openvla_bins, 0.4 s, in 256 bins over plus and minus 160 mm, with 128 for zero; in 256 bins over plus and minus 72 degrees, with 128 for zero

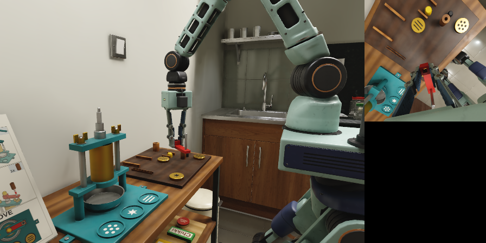R -22 71 803, -1 99 17, 87 -7 48, 23. Base. Camera 339, 1 -99 -17

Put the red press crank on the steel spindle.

105 107 97 128 82 120 0 128 128 128
